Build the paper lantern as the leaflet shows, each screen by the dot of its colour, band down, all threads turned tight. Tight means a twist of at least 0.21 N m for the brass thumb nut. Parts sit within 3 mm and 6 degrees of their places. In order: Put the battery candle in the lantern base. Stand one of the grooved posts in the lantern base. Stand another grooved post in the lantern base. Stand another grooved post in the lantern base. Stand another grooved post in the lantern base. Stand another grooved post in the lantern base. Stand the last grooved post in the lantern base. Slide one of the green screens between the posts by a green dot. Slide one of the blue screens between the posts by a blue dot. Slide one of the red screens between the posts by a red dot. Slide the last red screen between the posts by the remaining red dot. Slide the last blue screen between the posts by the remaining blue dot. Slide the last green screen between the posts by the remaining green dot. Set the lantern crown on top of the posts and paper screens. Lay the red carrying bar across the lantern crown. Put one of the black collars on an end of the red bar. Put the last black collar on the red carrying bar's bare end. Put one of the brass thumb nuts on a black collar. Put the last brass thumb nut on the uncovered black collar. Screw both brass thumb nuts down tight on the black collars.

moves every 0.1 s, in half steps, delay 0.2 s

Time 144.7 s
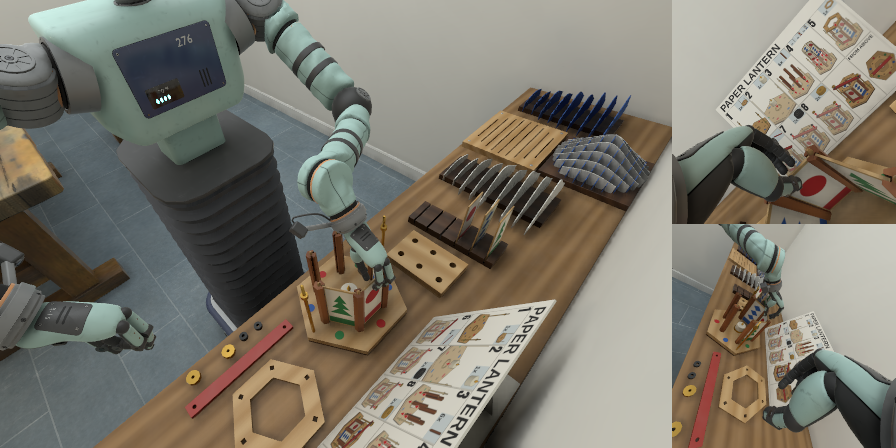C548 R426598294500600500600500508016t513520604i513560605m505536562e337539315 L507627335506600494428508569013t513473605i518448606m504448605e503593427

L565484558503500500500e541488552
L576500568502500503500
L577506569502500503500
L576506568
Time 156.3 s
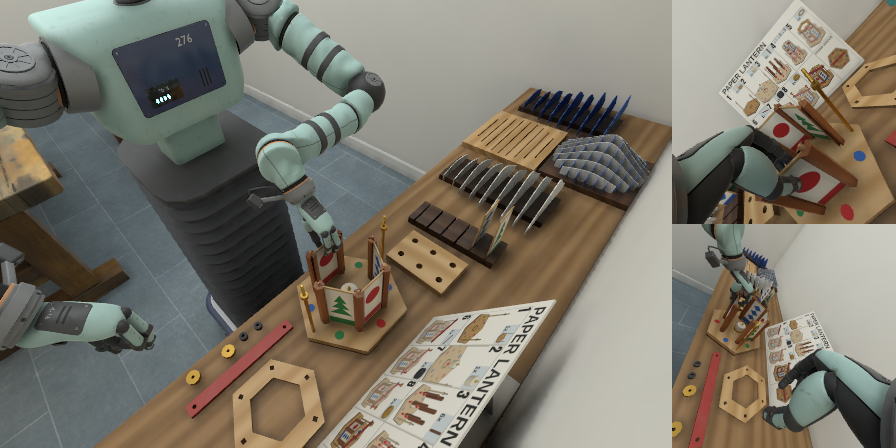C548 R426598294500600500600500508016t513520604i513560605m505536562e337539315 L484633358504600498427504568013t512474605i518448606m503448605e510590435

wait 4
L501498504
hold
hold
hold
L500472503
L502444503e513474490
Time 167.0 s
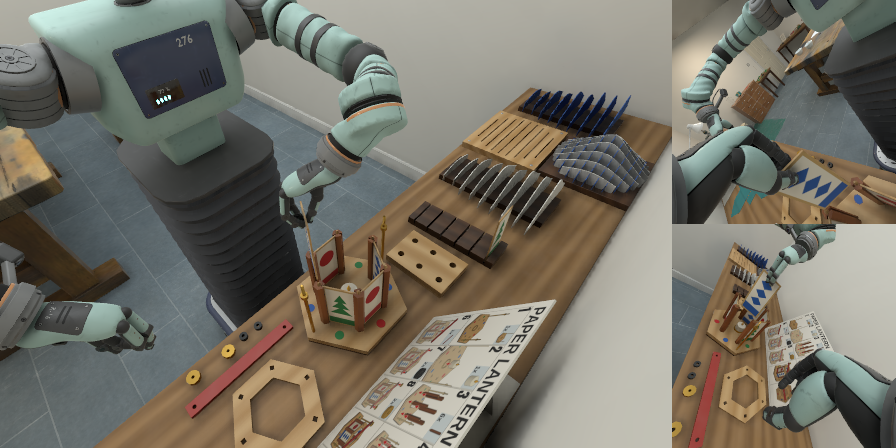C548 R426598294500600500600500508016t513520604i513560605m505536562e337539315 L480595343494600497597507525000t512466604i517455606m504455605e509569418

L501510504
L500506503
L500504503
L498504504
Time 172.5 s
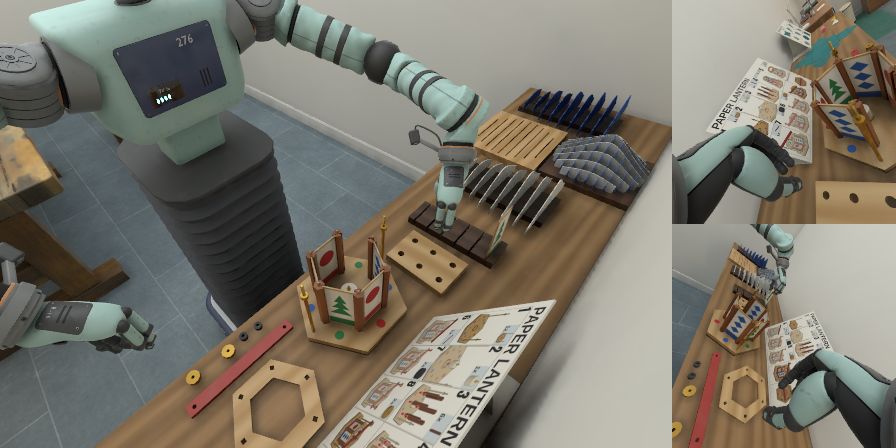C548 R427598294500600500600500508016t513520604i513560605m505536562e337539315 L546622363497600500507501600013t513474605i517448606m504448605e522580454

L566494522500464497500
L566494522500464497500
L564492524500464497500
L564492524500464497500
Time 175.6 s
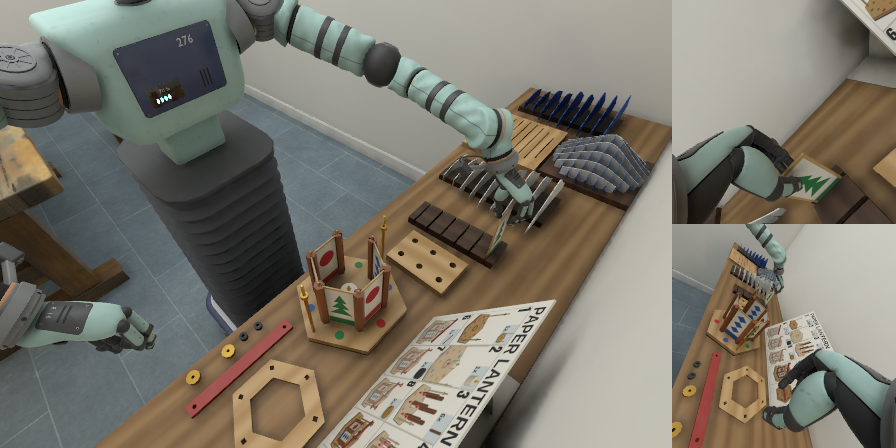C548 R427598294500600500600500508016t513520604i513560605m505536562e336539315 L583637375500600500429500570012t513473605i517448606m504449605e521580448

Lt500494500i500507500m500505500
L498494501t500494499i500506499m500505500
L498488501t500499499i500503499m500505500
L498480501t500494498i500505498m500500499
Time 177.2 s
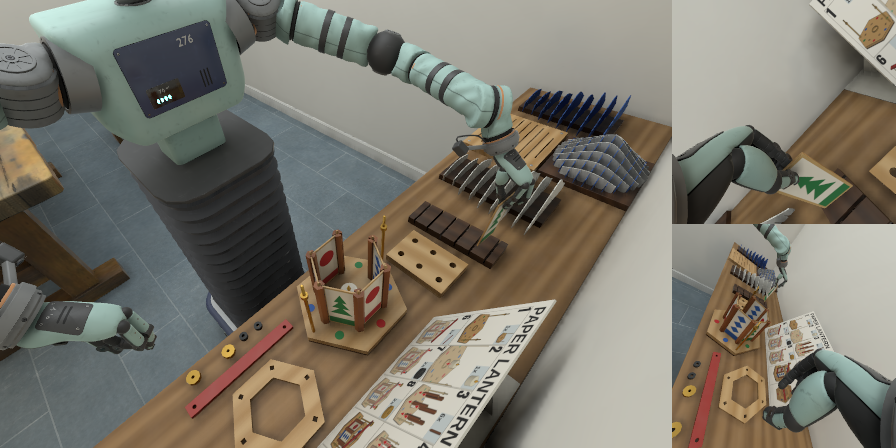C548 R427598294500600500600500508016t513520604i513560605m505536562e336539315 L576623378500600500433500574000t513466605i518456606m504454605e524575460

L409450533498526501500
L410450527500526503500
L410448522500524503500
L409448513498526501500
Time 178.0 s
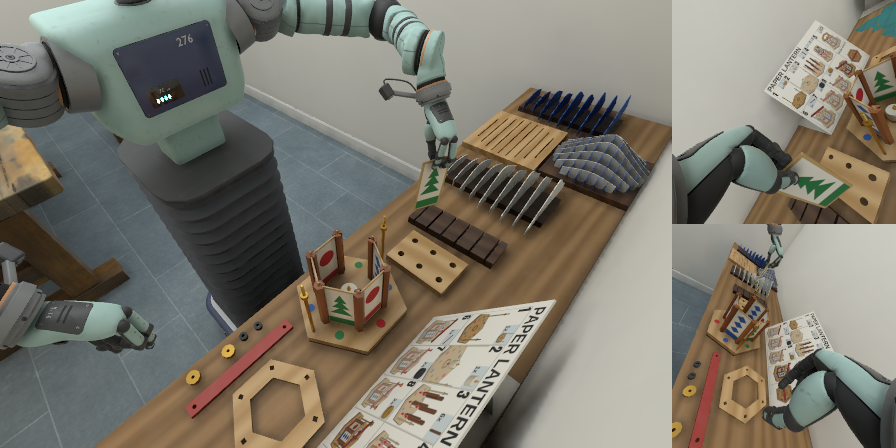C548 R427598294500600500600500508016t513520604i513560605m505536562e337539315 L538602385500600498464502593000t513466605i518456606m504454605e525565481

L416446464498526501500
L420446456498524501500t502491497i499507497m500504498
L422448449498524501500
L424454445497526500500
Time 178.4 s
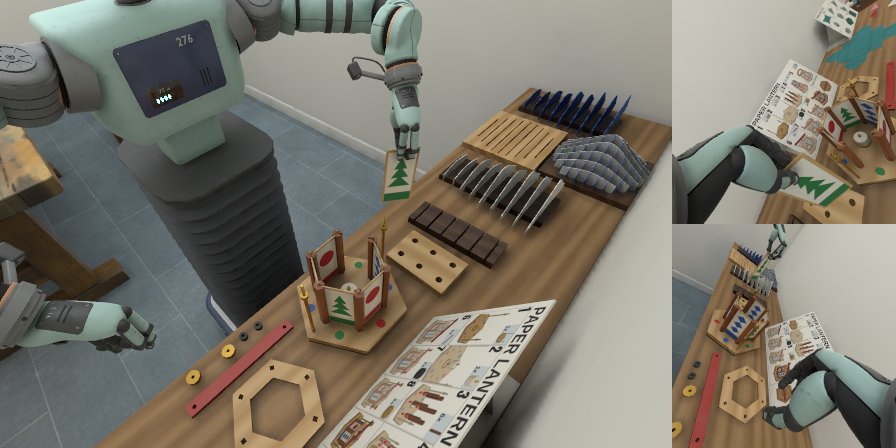C548 R427598294500600500600500508016t513520604i513560605m505536562e337539315 L520590377500600497483503598000t513466605i518456606m504454605e527562473

L426462444497528500500
L434494450497530500500
L445528459497532500500
L468550479497526500500
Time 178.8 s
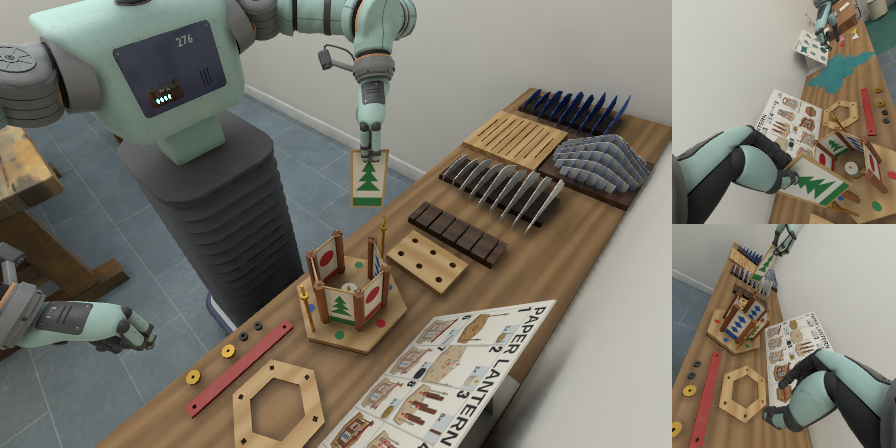C548 R426598294500600500600500508016t513520604i513560605m505536562e337539315 L504584365500600496504504600000t513466605i518456606m504454605e527561458

L488552494497516500500
L497532502
hold
hold
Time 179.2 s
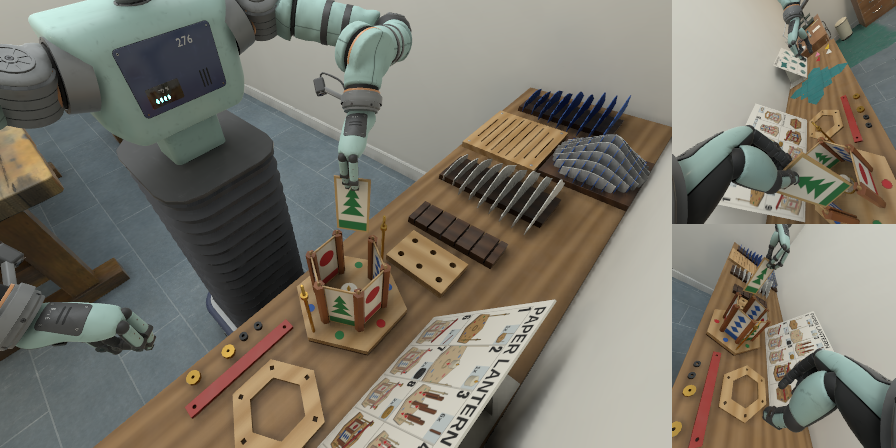C548 R427598294500600500600500508016t513520604i513560605m505536562e337539315 L499594361499600495517505598000t513466605i518456606m504454605e526569455

hold
L501502504499504498500
L501506507498506497500
hold
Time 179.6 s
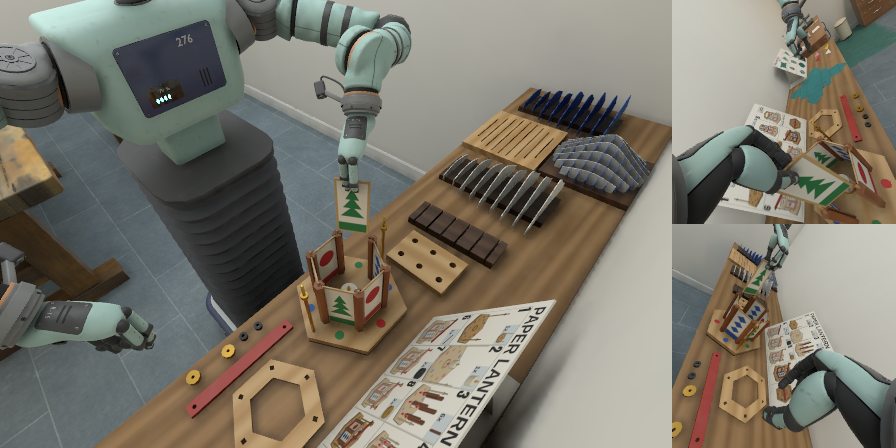C548 R426598294500600500600500508016t513520604i513560605m505536562e337539315 L499595362500600494518506598000t513466605i518456606m504454605e526569455

L501498504499500498500
hold
hold
L498498504
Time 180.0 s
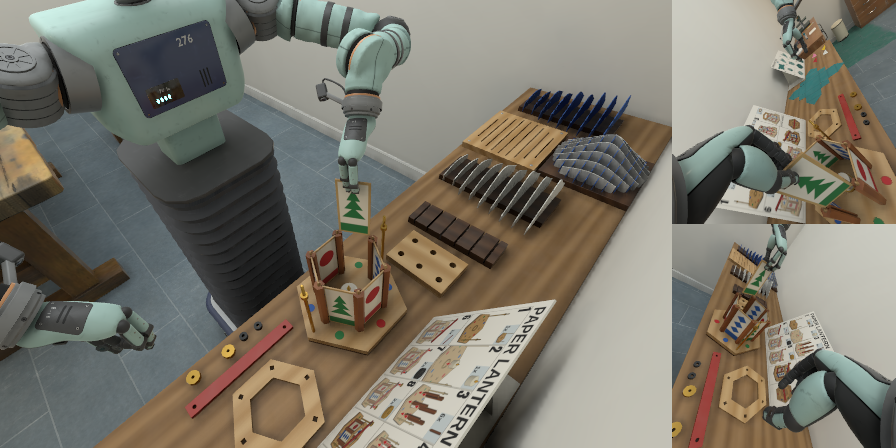C548 R426598294500600500600500508016t513520604i513560605m505536562e337539315 L500596362501600493520506598000t513466605i518456606m504454605e526570456

L498500504
L500506503
L500510503
L500508503
L500504503
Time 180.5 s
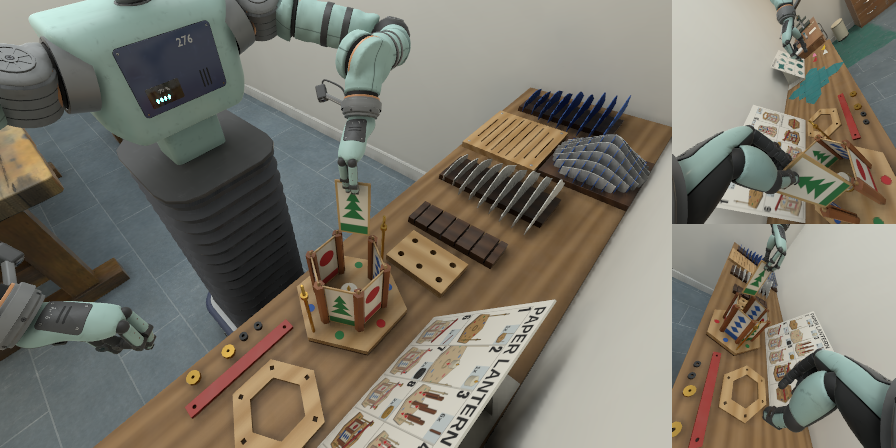C548 R426598294500600500600500508016t513520604i513560605m505536562e337539315 L500597362501600493520506598000t513466605i518456606m504454605e525571456

L500502503
L500502503
hold
hold
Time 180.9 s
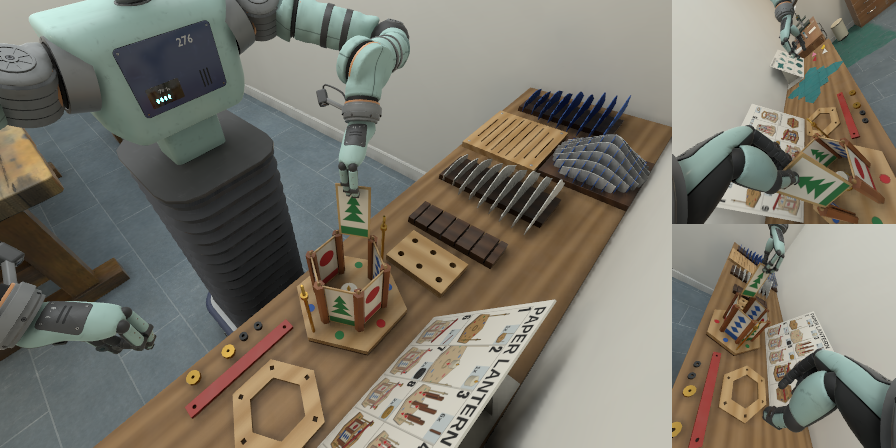C548 R426598294500600500600500508016t513520604i513560605m505536562e337539315 L500598362501600493520506598000t513466605i518456606m504454605e525572456

hold
L497516502
L497540502
L500562503e485548507
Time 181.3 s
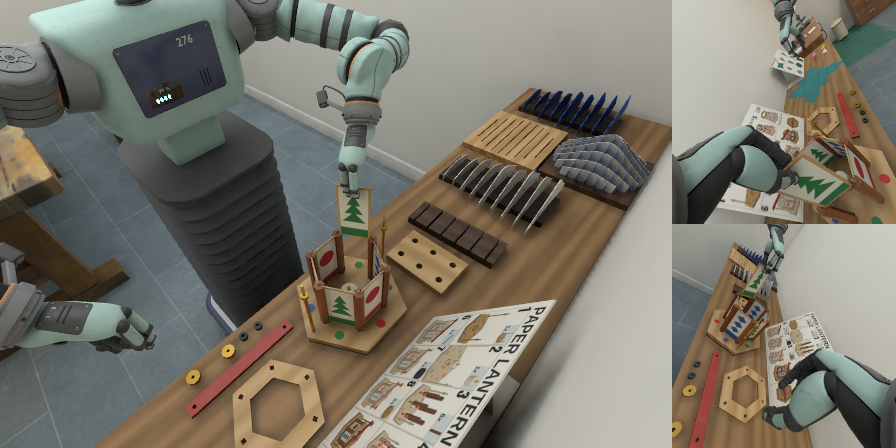C548 R426598294500600500600500508016t513520604i513560605m505536562e337539315 L500600362501600493520506598000t513466605i518456606m504454605e525573457

L500576503
L501588504
L498590504499502498500
L500580503
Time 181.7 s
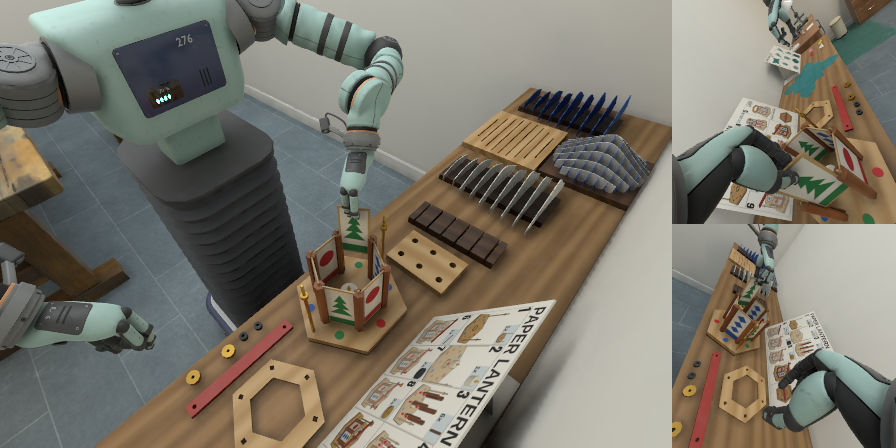C548 R426598294500600500600500508016t513520604i513560605m505536562e337539315 L500617362501600494520506598000t513466605i518456606m504454605e521583459

L500564503
L500544503
L500526503t502493498i499505499m500503499
L500510503t501498499i500502499m500501499
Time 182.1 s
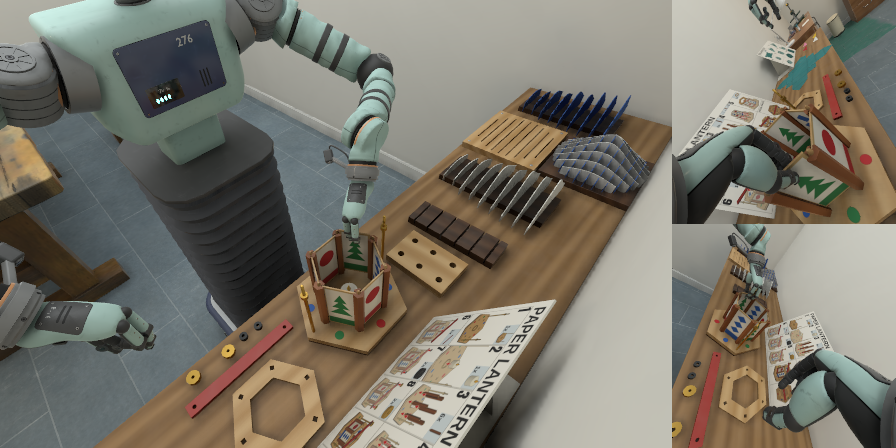C548 R426598294500600500600500508016t513520604i513560605m505536562e337539315 L500632362501600493521506598000t513466605i518456606m504454605e517591460

Lt500501500i500500499m500499500
Lt500501500i500497500m500498500
Lt500501500i500496500m500497500
Lt500501500i501493501m500497500
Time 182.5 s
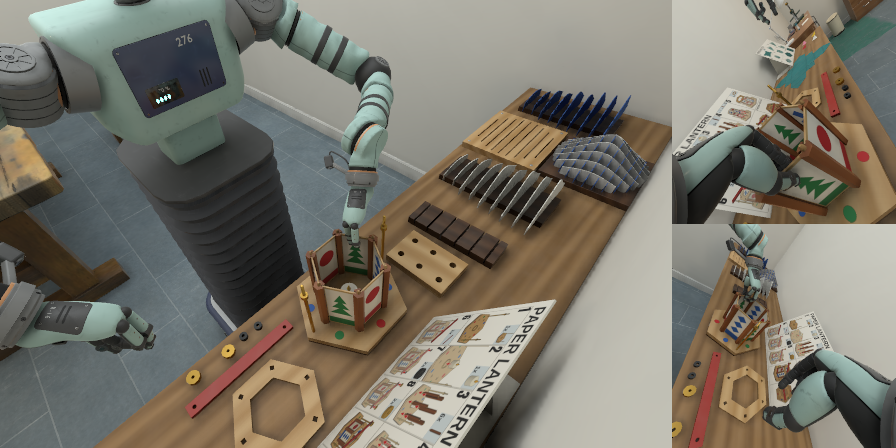C548 R426598294500600500600500508016t513520604i513560605m505536562e337539315 L500633362501600493520507598001t513469605i518457606m504453605e517592460

Lt500505499i501491499m500494500
Lt500505499i500489498m500496500
Li499494498
Lt500501500i499498500
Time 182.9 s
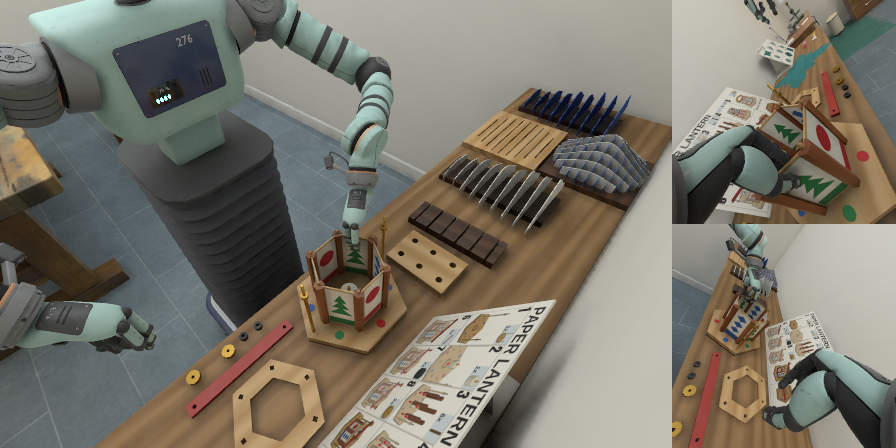C548 R426598294500600500600500508016t513520604i513560605m505536562e337539315 L500634362501600493520506598011t513472604i519450606m504448605e517592460

hold
hold
hold
hold
Rt500499500i500501500m500500501
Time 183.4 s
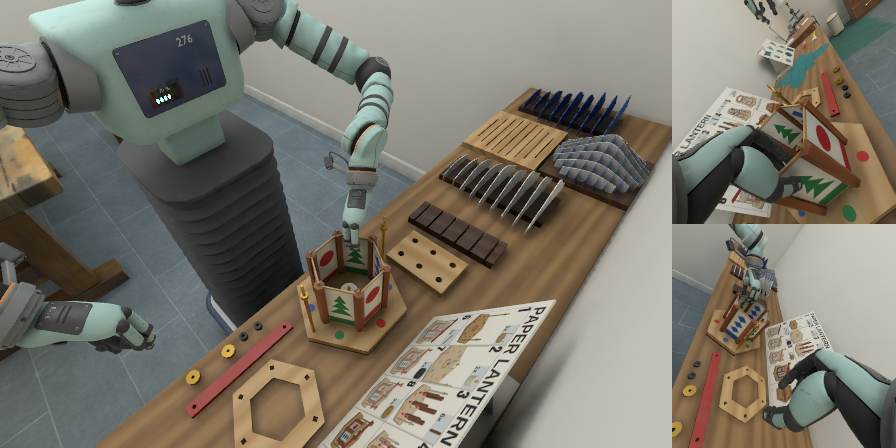C548 R426598294500600500600500508016t513520604i513560605m505536562e337539315 L500634362501600493520506598013t513473604i518448606m504448605e517592460

Rt500493501i501509502m499501510
Rt500482501i502518501m498512529
Rt500475500i505524500m498537540
Rt500477498m500549532
Ri505512498m502536515
Rm502522501
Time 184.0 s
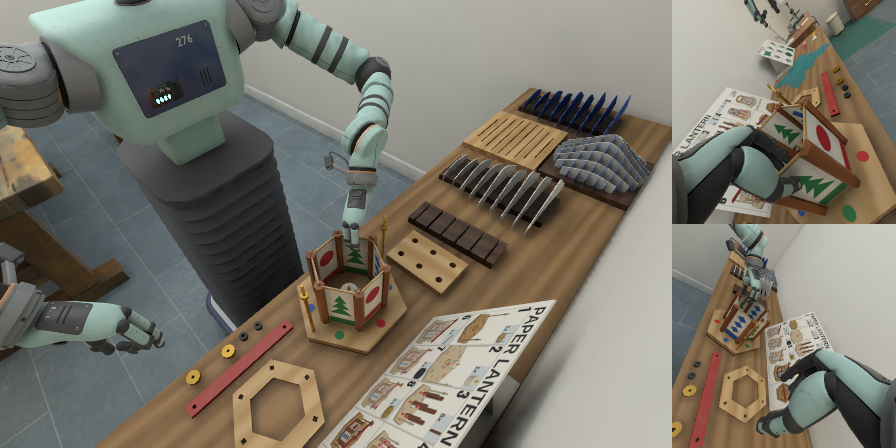C548 R426598294500600500600500508057t512499606i516581606m503556599e337539315 L500634362501600493520506598013t513473604i518448606m504448605e517592460

Ri502503499m501510499
hold
R504510502500498500500t500505501i500493501m500493500 L500484503
R512536499500496500500t500511501i500488501m500488500 L500462503
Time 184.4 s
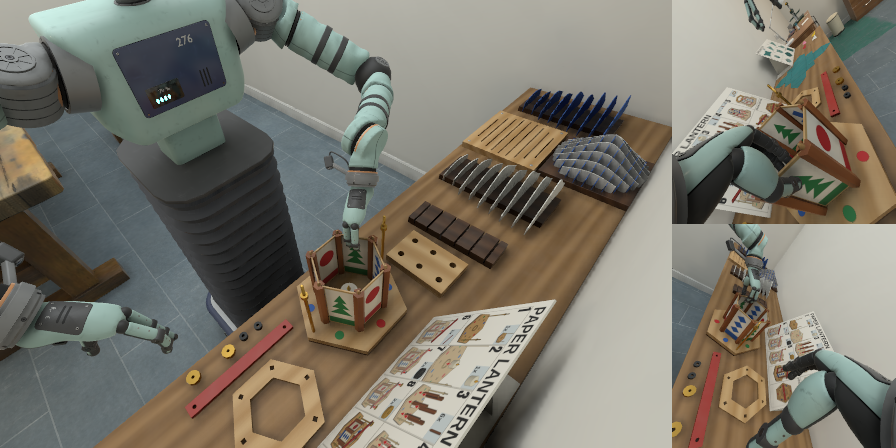C548 R426598294500600500600500508081t512490603i520588605m505587605e337539315 L500634362501600493520507598013t513473604i518448606m504448605e517592460

R518560496500496500500t500514501i500490500m500488500e529528485 L502444506500498500500
R521576494500494500500t500512500m500488500 L509432511503498500500
R525584493498492501500t500510500i500494499m500495500 L524432527504496502500
R526588495498492501500t500504500i500498500m500495500 L545440548
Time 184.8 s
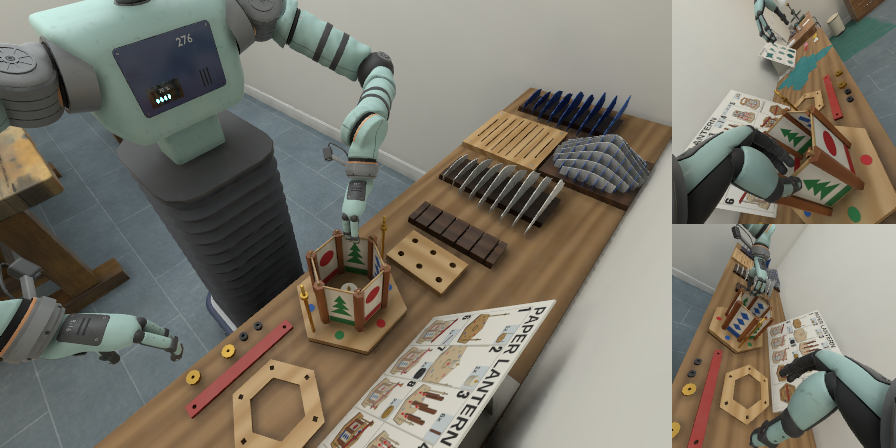C548 R429608293500600501599500510061t513502605i520575606m505577605e342545312 L500625363501600493520506598013t513473604i518448606m504448605e520586460

R526586495499492498500t500504500i500497500m500496500 L559450566501496502500
R526586495499494498500i500497500m500497500 L564460572503496500500e512462567
R525586496497494500500 L565466574504496502500e506464566
R525588493497492500500i500501500m500499500 L566466572504496502500e502460564
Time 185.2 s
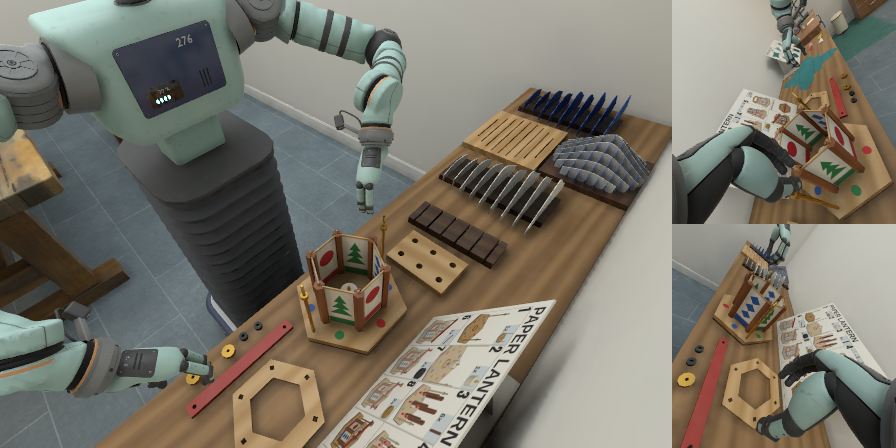C548 R435628291500600501599500517050t513509605i520572606m505570605e351559309 L510613374501600495517505599013t513473604i518448606m504448605e524576473

R527588492498492501500t500505500i500499500m500497500 L565466571503496500500
R525586493498494501500t500501500m500499500 L564466569503496500500
R519578495499494498500t500505499i500497499m500498499 L565466571506494501500
R510564497t500498500i500499500m500501500e539548515 L564466572
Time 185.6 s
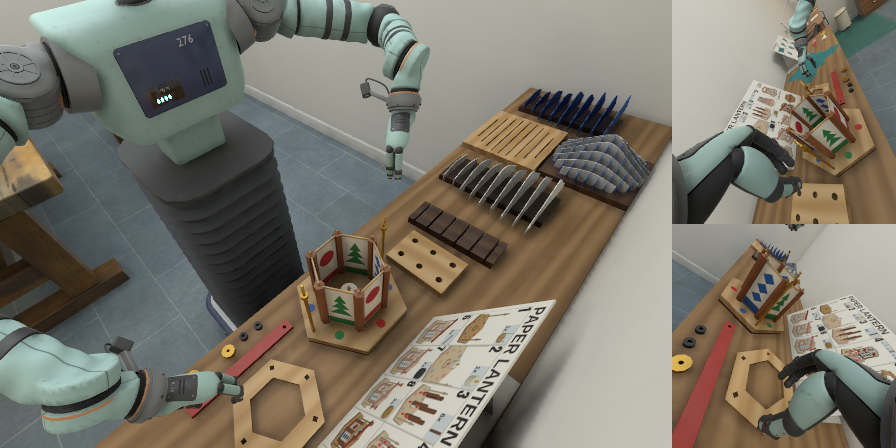C548 R441648289499600501597501522045t513512605i520570606m505568605e362574311 L525606389500600497514503599013t513473604i518448606m504448605e524567488

R504542499e529528511 L556468565503496500500
R500516500e512514506 L547474554503496500500
L531482537
R497496500498500501500 L512490516
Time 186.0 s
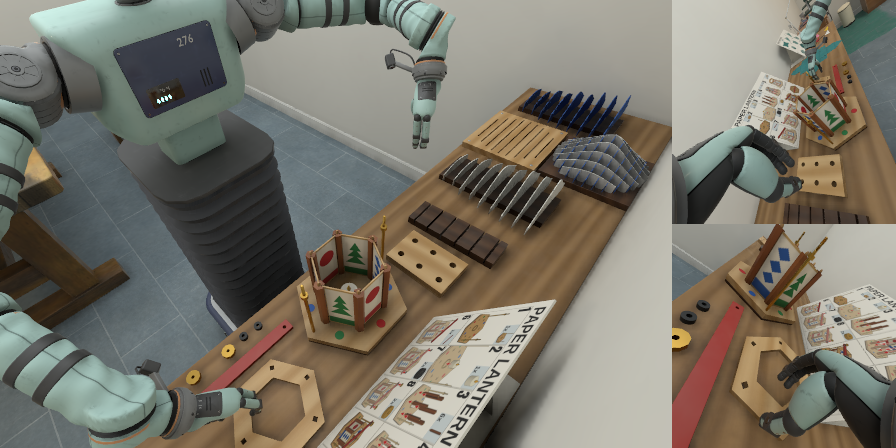C548 R444661289500600501597500525045t512511605i520569606m505568605e368581313 L538599404500600500510500599013t513473604i518448606m504448605e521559497

hold
hold
L497498500
hold
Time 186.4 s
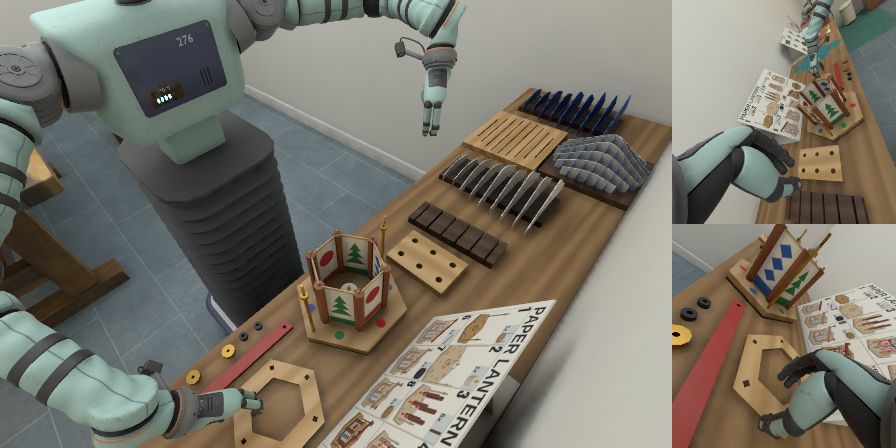C548 R444661288499600500597501525045t512511605i520569606m505568605e368581313 L542598407500600500510500600013t513473604i518448606m504448605e521558498

hold
hold
L497498500
R499498498
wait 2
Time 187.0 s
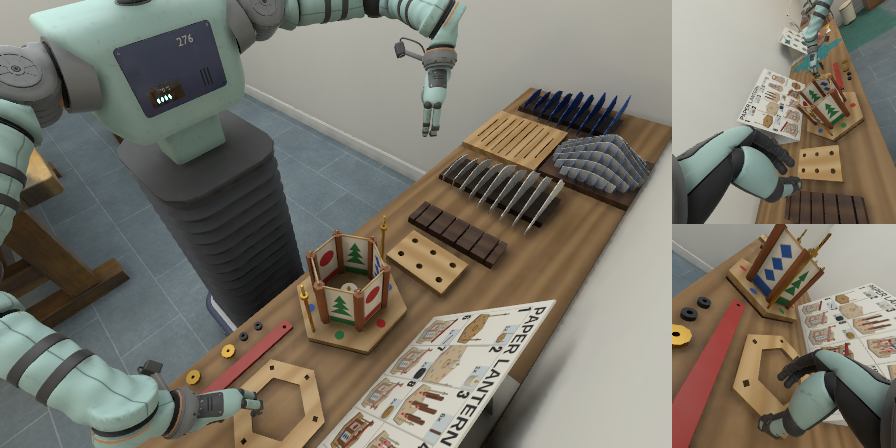C548 R444661288499600500597501525045t512511605i520569606m505568605e368581313 L541598407500600500510500600013t513473604i518448606m504448605e521558498

R498512501
R498526501499500498500
R500530503
R498526501
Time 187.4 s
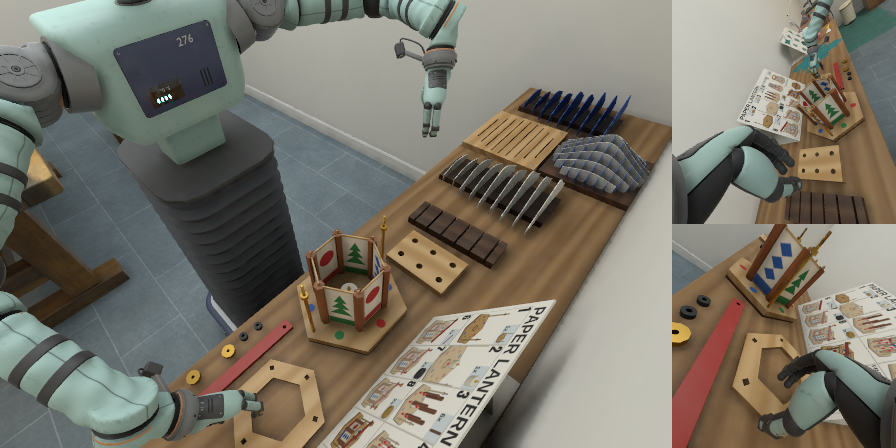C548 R444663288499600500597501525046t512510605i520569606m505568605e369584314 L541598407500600500510500600013t513473604i518448606m504448605e521558498

R498516501
hold
hold
Rt500503500i500497500m500497500
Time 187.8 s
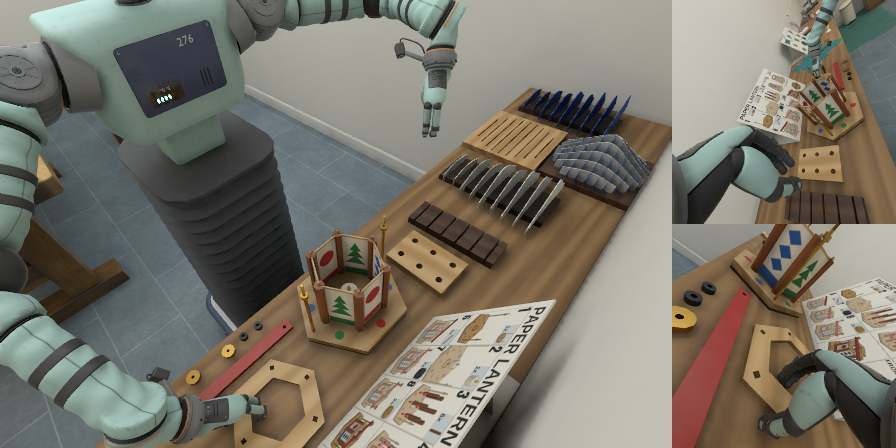C548 R444668288500600500597500525045t512510605i520569606m505568605e371587316 L541598407500600500510500600013t513473604i518448606m504448605e521558498

Rt500505500i500495500m500495500
hold
Rt500505500i500495500m500495500
Rt500505500i500495500m500495500
Ri500494500m500495500
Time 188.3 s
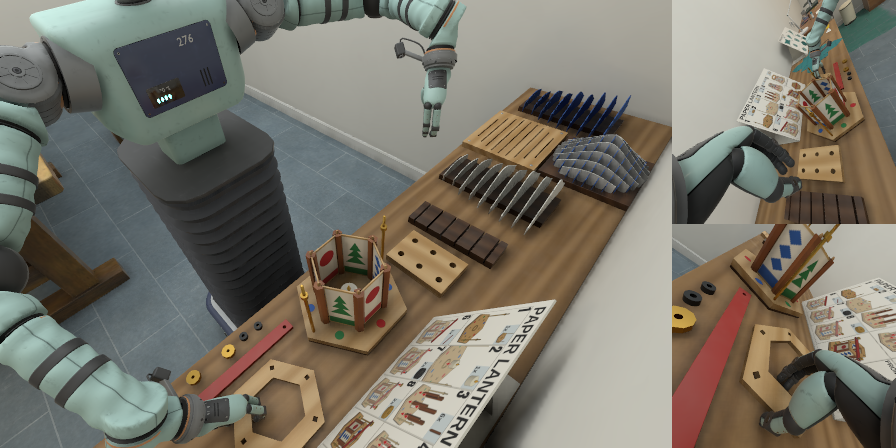C548 R444668288500600500597500525038t512514605i520566606m505563605e371587316 L541598407500600500510500600013t513473604i518448606m504448605e521558498

Rt500505500i500494500m501500500
Rt500500499i500493500m500501500
Ri500493500
Rt500504499i500496499m500497499
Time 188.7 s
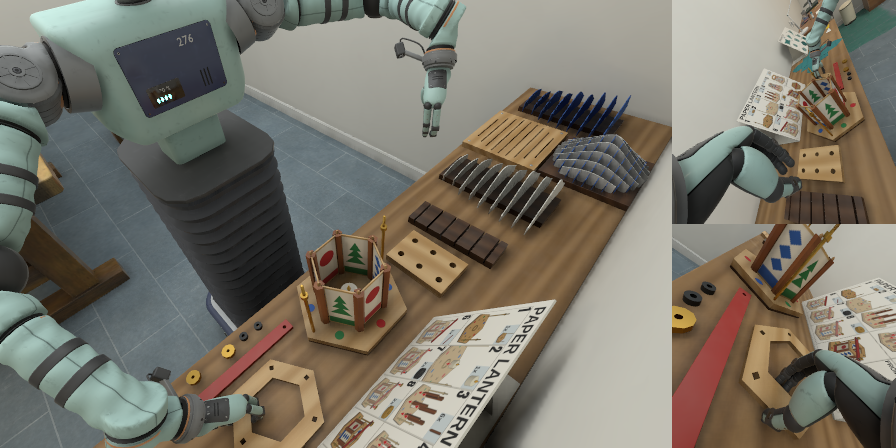C548 R444668288500600500597500525031t513517605i520561606m505560606e371587316 L541598407500600500510500600013t513473604i518448606m504448605e521558498

Rt501513498i499494498m500494498
Rt502520495i499492497m500491497
Rt502521494i499490497m500492497
Rt502519495
Rm499491497
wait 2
R498474501
R498446501502500499500
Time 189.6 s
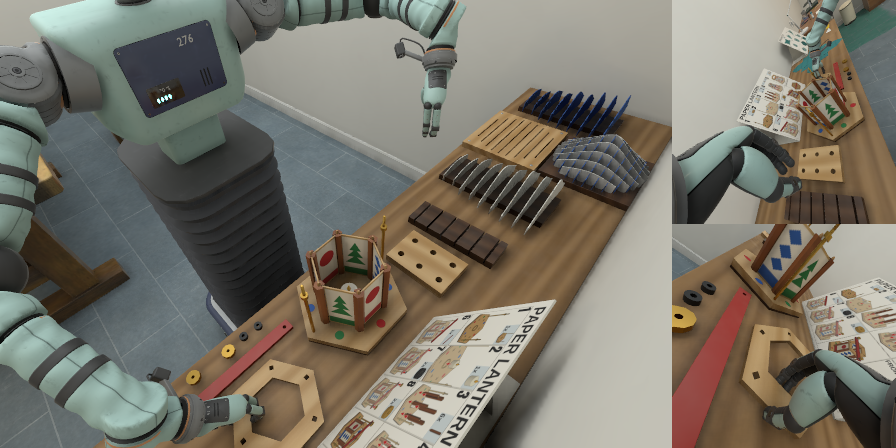C548 R444668288500600500597500525027t513520604i520559605m505559605e371587316 L541598407500600500510500600013t513473604i518448606m504448605e521558498

R499420498
R497402500e475434474
R498394501
R498394501
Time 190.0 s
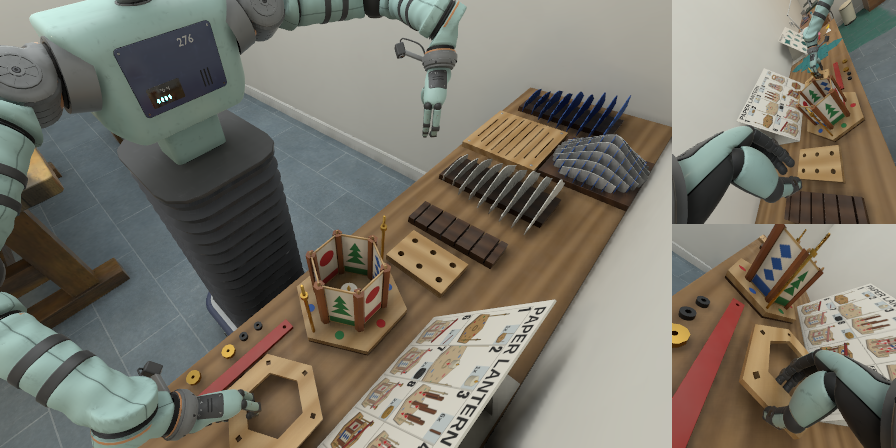C548 R444656288500600500597500525027t513520604i520559605m505559605e365576311 L541598407500600500510500600013t513473604i518448606m504448605e521558498

R498394501
R500394503
R506398511
R513404523e498444494
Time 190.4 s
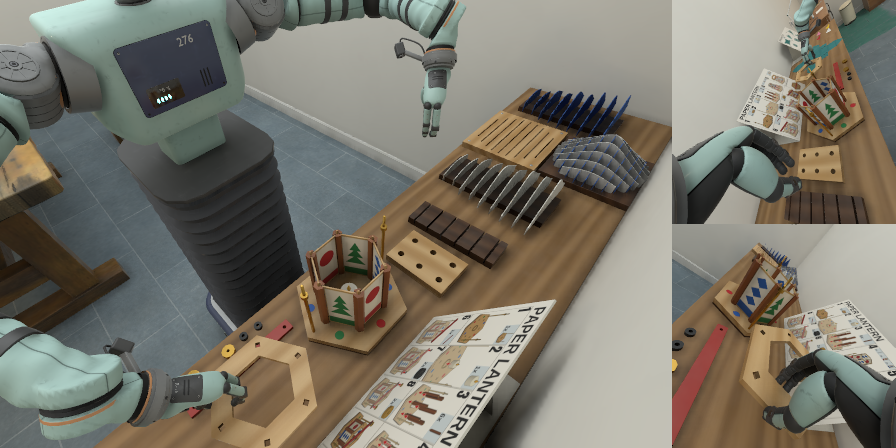C548 R444633288500600500597500524027t513520604i520559605m505559605e359562308 L541598407500600500510500600013t513473604i518448606m504448605e521558498

R527420545
R542440564
R550464578
R554482582
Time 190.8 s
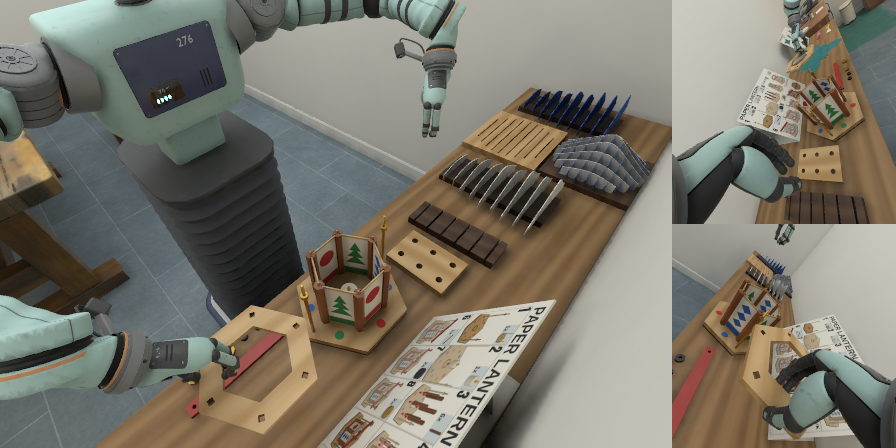C548 R448615295500600500597500524027t513520604i520559605m505559605e360552307 L541598407500600500510500600013t513473604i518448606m504448605e521558498

R556492585
R555496587
R552496586e560488502
R552494586
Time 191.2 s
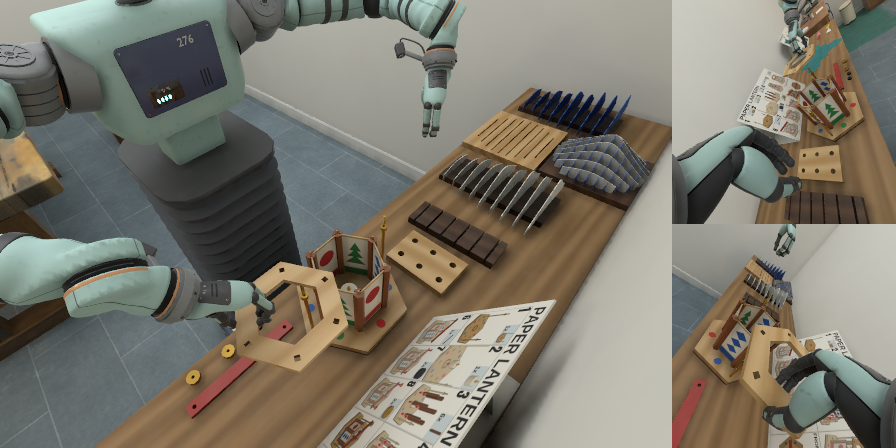C548 R461612313500600500597500524027t513520604i520559605m505559605e369550307 L541598407500600500510500600013t513473604i518448606m504448605e521558498

R555494587
R554500585
R546518576
R537538560
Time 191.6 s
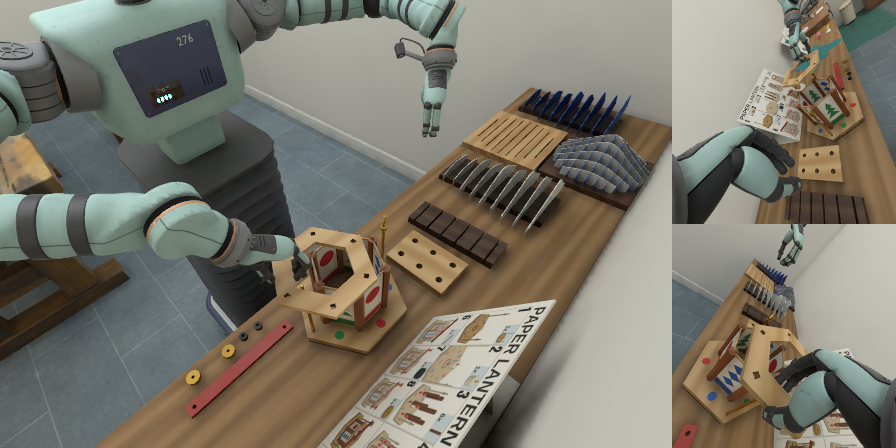C548 R472611329500600500597500525027t513520604i520559605m505559605e380548308 L541598407500600500510500600013t513473604i518448606m504448605e521558498

R520550535
R504548512
R496528501
hold
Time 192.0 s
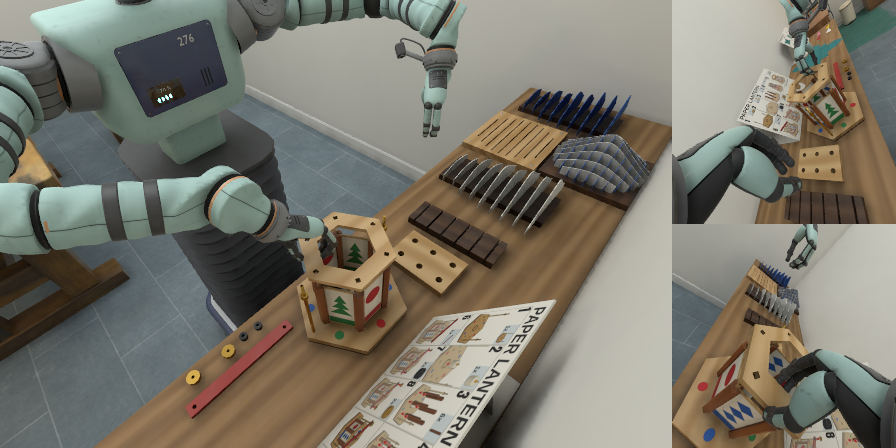C548 R480619342500600500597500525027t513520604i520559605m505559605e392553311 L542598407500600500510500600013t513473604i518448606m504448605e521558498

hold
hold
R498502501499500498500
R497506502498498497500
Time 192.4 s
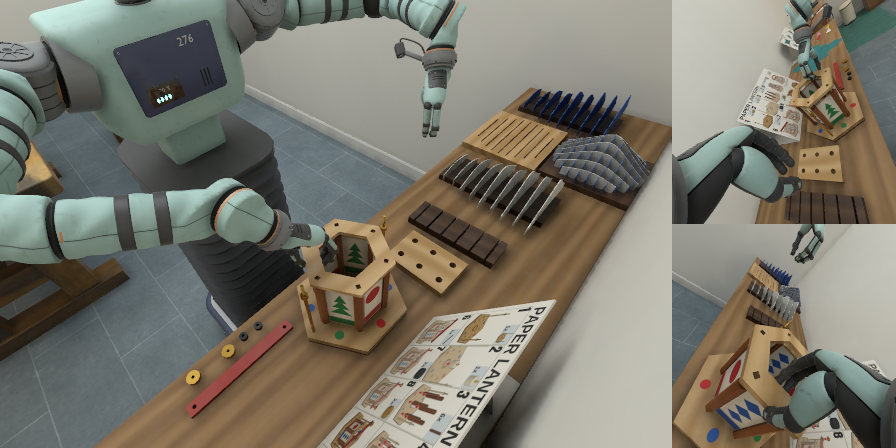C548 R480623342500600500597500525027t513520604i520559605m505559605e392556311 L541598407500600500510500600013t513473604i518448606m504448605e521558498

R496506501498498497500
R497506500
R497506500
R496506501
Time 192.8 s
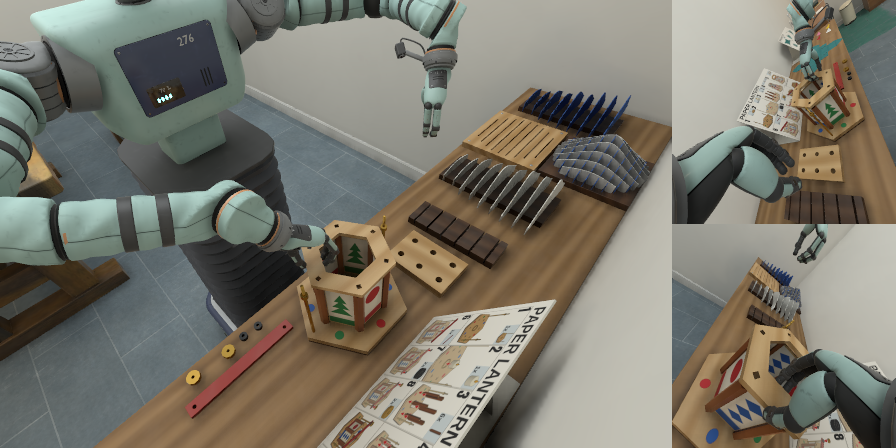C548 R480625343501600499597499525027t513520604i520559605m505559605e392558311 L542598407500600500510500600013t513473604i518448606m504448605e521558498

R496504501
R497500500
hold
hold
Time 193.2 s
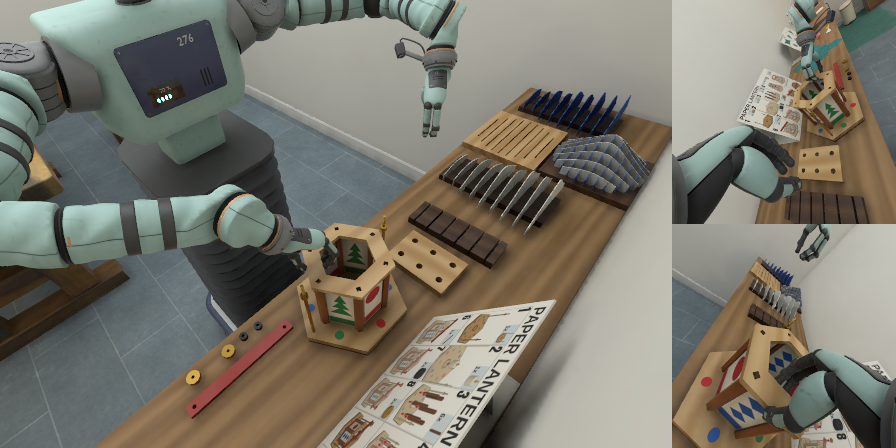C548 R480627343502600499597499525027t513520604i520559605m505559605e392559311 L542598407500600500510500600013t513473604i518448606m504448605e521558498

Rt501519495m500491497
hold
hold
R496498501
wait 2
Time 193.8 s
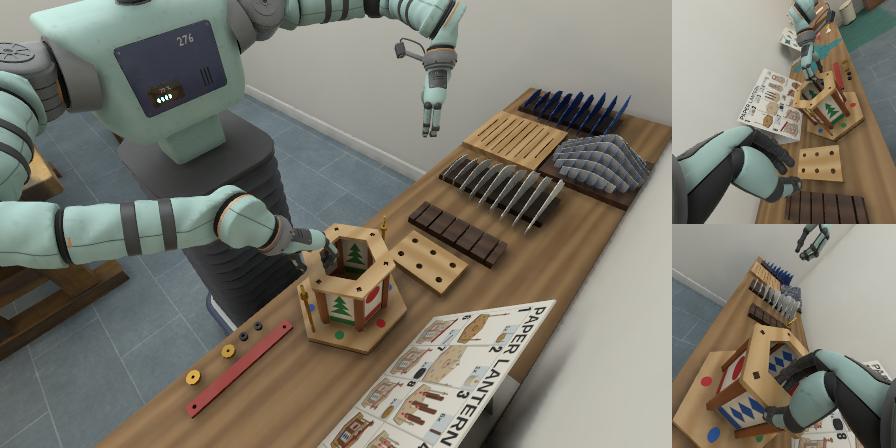C548 R480627343501600499597499525027t513520604i520559605m505559605e392559311 L542598407500600500510500600013t513473604i518448606m504448605e521558498

R497496500
hold
R497498500
R496502501499502498500
R496502501t500509498i499495499m500496499
Rt501500500i500500501m500499500
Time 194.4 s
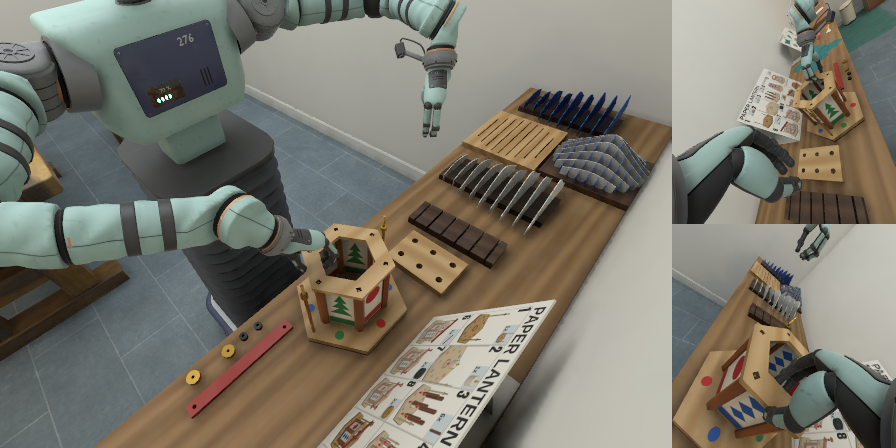C548 R480627342502600499597499525027t512520604i520559605m505559605e392559311 L542598407500600500510500600013t513473604i518448606m504448605e521558498

R497498500t500499500i500501500m500501500
Rt500499500i500501500m500502500
Rt500498500i500502500m500502500
Rt500498500i500503500m500503500
Rt500494500i500506500m500505500
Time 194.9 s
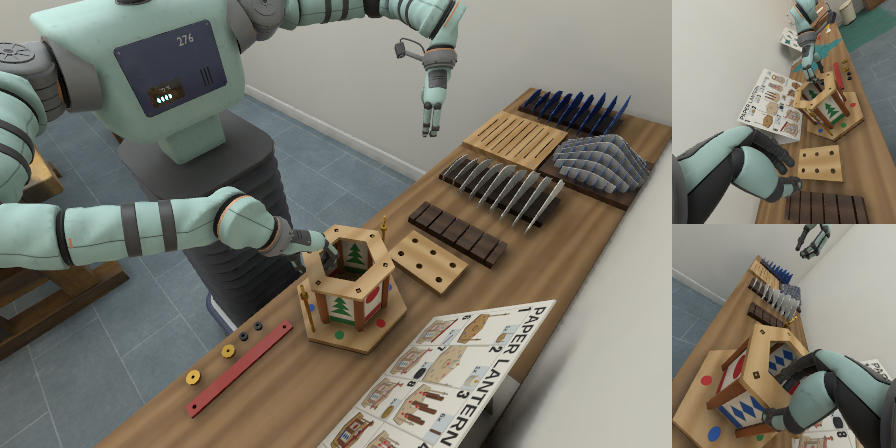C548 R480628342502600498597498525031t513517604i520561606m505561605e392559311 L542598407500600500510500600013t513473604i518448606m504448605e521558498

Rt500495500
Rt500497500
hold
hold
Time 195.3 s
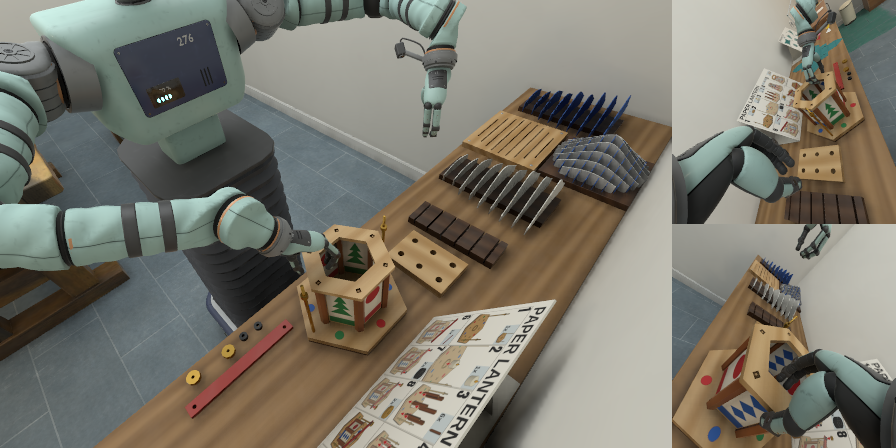C548 R480628342502600498597498525042t512512604i520567606m505566605e392559311 L542598407500600500510500600013t513473604i518448606m504448605e521558498

hold
R497472500500504500500
R493450501500510500500t500501500i500499499m500499500
R474452500502520499500
R452468494503530500500i500499500
R431496486501536502500
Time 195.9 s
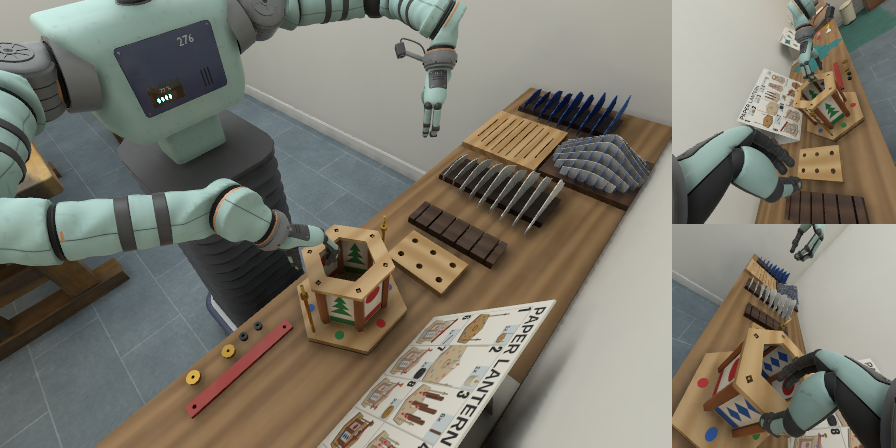C548 R479621342502600498598498519041t512513604i520566605m505566605e389555310 L542598407500600500510500600013t513473604i518448606m504448605e521558498

R417520478501538502500
R415532469501536502500
R419534461501536502500
R428532452500536500500
